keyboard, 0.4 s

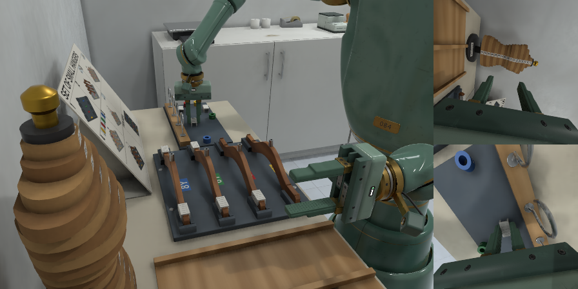R -73 462 1001, 0 100 -1, -100 0 -9, 19. L 116 298 392, -96 0 -27, 0 -100 0, 52. Base. Camera 487, 0 49 87, 100 0 0

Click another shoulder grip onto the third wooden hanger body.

R> r3 x10
